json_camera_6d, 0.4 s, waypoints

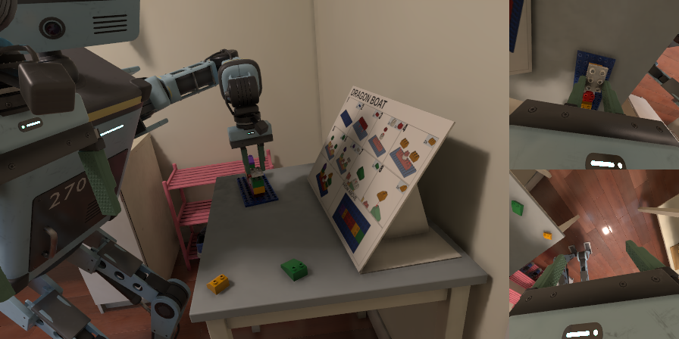R -178 63 286, 15 91 39, -31 41 -85, 110. L 1 -5 852, 14 91 40, -97 20 -12, 31. Base. Camera 423, -15 -91 -39
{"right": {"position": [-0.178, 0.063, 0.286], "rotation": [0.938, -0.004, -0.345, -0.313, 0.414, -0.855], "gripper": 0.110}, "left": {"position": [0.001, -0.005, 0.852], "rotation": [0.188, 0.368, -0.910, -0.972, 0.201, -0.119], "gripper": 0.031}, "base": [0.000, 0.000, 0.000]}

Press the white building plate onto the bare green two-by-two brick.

{"right": {"position": [-0.178, 0.063, 0.286], "rotation": [0.939, -0.004, -0.345, -0.313, 0.414, -0.855], "gripper": 0.110}, "left": {"position": [0.002, 0.001, 0.855], "rotation": [0.187, 0.365, -0.912, -0.973, 0.199, -0.120], "gripper": 0.017}, "base": [0.000, 0.000, 0.000]}
